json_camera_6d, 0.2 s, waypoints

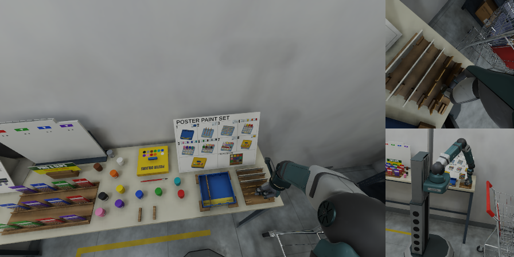R 303 315 763, -65 54 53, 75 51 41, 0, tips 34 54 116, 20 45 119, 5 40 64. Base. Head 83 52. Camera 825, 0 -62 -78
{"arm": {"position": [0.303, 0.315, 0.763], "rotation": [0.051, -0.673, 0.738, 0.755, 0.510, 0.413], "gripper": 0.000, "thumb": [0.034, 0.054, 0.116], "index": [0.020, 0.045, 0.119], "middle": [0.005, 0.040, 0.064]}, "base": [0.000, 0.000, 0.000], "head": [1.448, 0.899]}

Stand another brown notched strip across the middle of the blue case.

{"arm": {"position": [0.303, 0.315, 0.762], "rotation": [0.052, -0.672, 0.739, 0.754, 0.511, 0.412], "gripper": 0.000, "thumb": [0.015, 0.059, 0.113], "index": [0.020, 0.045, 0.120], "middle": [0.005, 0.040, 0.064]}, "base": [0.000, 0.000, 0.000], "head": [1.448, 0.899]}
